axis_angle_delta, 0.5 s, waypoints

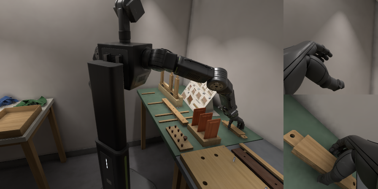R 481 -596 21, 1 0 -100, 75 -66 0, 62, tips 12 2 105, 17 76 105, 3 77 105, -10 77 102, -24 78 90. L 500 219 415, 95 -29 -12, -29 -66 -69, 62, tips 13 -2 104, 18 -77 105, 3 -77 106, -11 -78 102, -23 -78 91. Base. Camera -591 -591 640, 74 55 -39, 59 -81 0

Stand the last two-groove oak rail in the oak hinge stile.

right position: -0.1 0.0 -0.5; rotation: -0.66 0.53 -0.54 0.1; gripper: 5.4; thumb: 0.0 0.5 0.0; index: 0.0 -0.6 0.0; middle: 0.0 -0.5 0.0; ring: 0.0 -0.5 0.0; little: 0.1 -0.8 0.1
left position: 0.0 0.0 0.0; rotation: -0.37 -0.93 0.04 0.1; thumb: 0.0 0.0 0.0; index: 0.0 -0.1 0.0; middle: 0.0 0.0 0.0; ring: 0.0 0.0 0.0; little: 0.0 -0.1 0.0
base: 0.0 0.0 0.0
